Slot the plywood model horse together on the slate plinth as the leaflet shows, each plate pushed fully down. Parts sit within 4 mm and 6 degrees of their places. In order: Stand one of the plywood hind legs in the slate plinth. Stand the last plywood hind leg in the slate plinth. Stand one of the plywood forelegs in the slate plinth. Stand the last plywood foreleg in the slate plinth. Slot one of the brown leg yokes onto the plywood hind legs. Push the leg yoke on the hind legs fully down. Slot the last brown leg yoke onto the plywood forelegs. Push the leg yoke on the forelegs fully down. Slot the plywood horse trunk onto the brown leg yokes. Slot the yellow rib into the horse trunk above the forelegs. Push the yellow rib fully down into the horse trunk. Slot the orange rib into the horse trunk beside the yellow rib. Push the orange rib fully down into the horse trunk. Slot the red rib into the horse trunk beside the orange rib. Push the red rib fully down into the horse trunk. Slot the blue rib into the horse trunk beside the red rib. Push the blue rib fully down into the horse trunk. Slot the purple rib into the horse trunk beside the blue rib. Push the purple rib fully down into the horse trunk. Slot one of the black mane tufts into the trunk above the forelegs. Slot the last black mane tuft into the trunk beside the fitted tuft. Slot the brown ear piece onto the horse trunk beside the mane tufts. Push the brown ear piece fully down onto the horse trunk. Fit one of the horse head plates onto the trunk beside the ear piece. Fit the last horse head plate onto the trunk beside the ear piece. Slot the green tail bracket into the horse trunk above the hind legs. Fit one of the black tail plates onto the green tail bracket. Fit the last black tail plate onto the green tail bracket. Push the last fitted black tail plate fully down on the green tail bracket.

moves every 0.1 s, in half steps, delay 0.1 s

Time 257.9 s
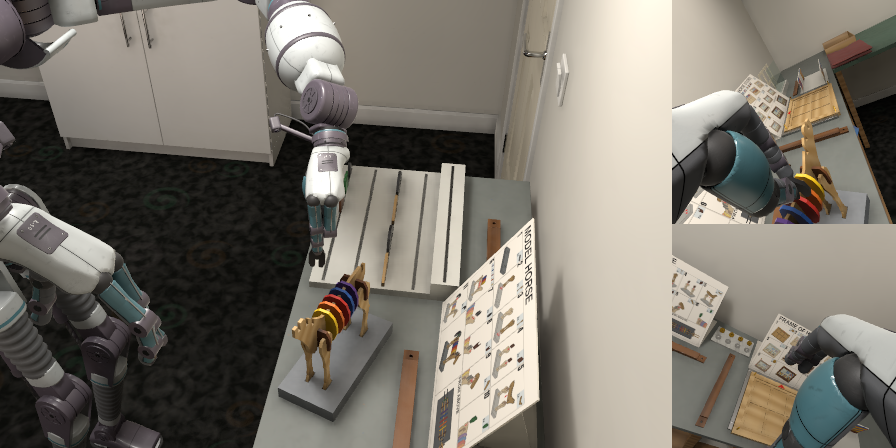C541 R432654388500600500595499469119t521486652i530630654m506630655e308654376 L491721495494595469493530595000t521452653i525432655m509444579e456654641

L496466390492546496500e530548379
L494492390494538498500e523544375
L496514402496526498500e516536385
L498534440498512498500
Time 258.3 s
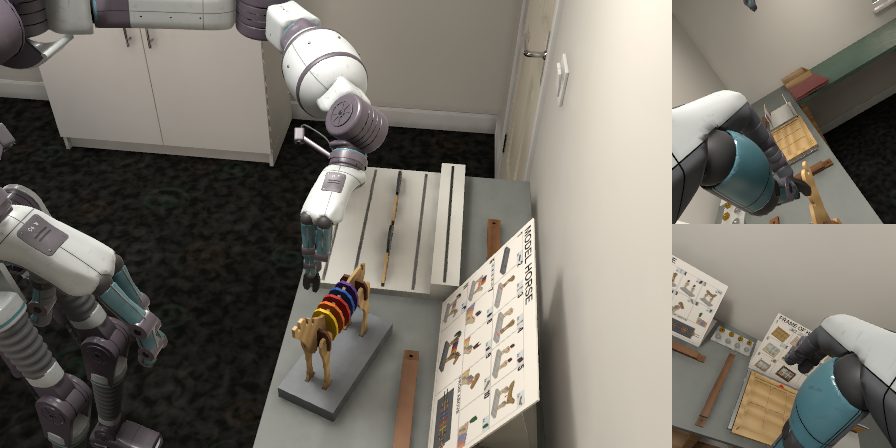C541 R432655387500600500595500469119t521486652i530630654m506630655e308654376 L490716473486594468522534591000t521452653i524432655m509444579e462664618

L497544478
L500530500
hold
hold
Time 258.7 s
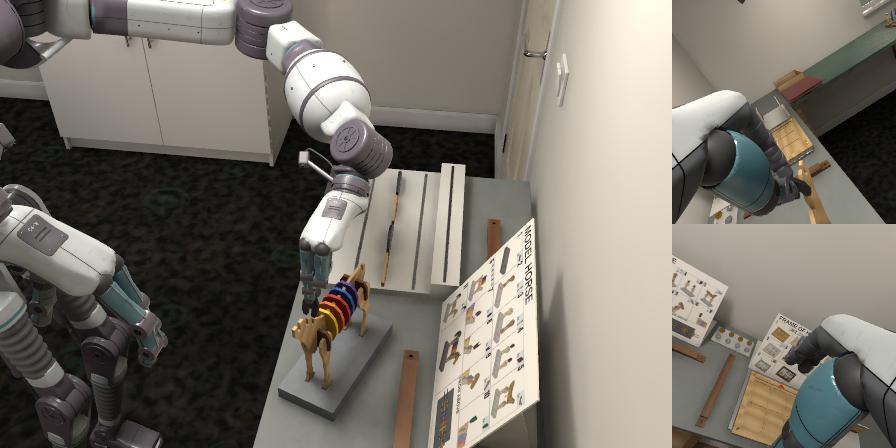C541 R432654387501600500595499469119t521486652i530630654m506630655e308654376 L490723468485594468525535590000t521452653i524432655m509444579e462670609

L500500500
hold
hold
L502498500
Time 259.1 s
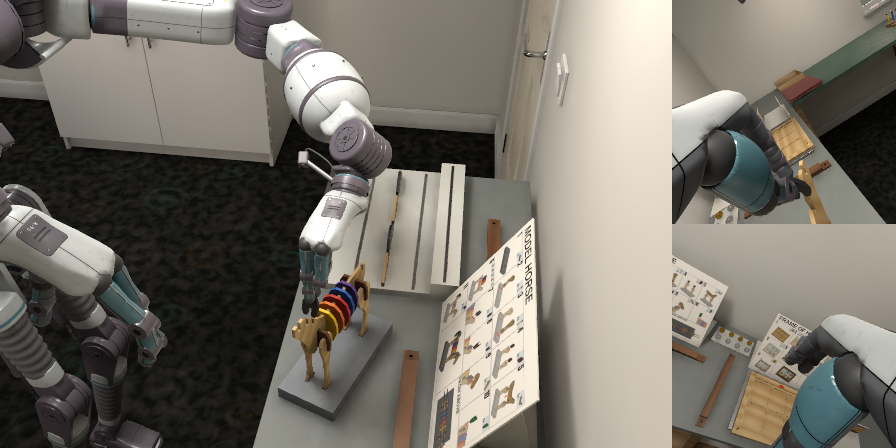C541 R432655387501600500595499469119t521486652i530630654m506630655e308654377 L490723468485594468525535590000t521452653i524432655m509444579e462670609

hold
hold
hold
hold
L500502500500502500500
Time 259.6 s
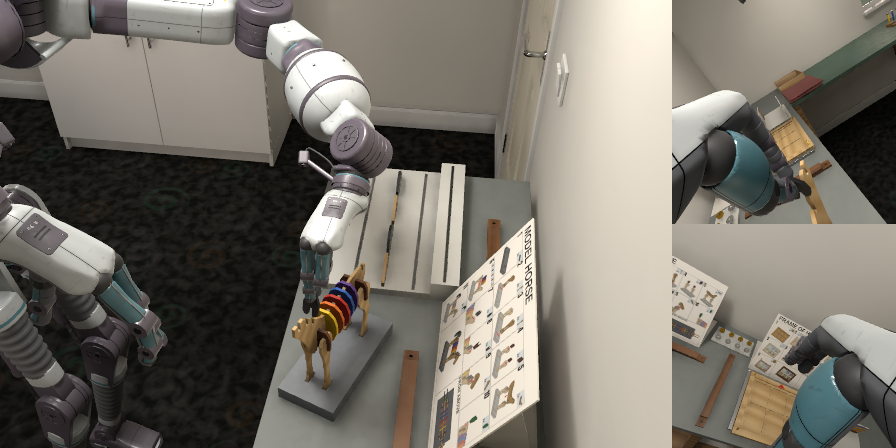C541 R432654387501600500595499469119t521486652i530630654m506630655e308654377 L490723468486594468525535590000t521452653i524432655m509444579e462670609

L500504500500506502500
L500508500
L500512498
L502514500
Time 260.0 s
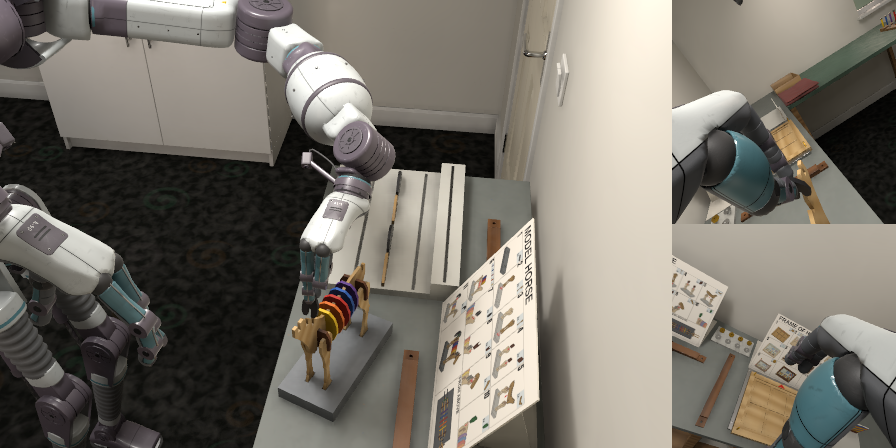C541 R432655387501600500595499469119t521486652i530630654m506630655e308654377 L490724468484594469527535590000t521452653i524432655m509444579e462671608

L500512500
L500512502
L500512500
L500514500
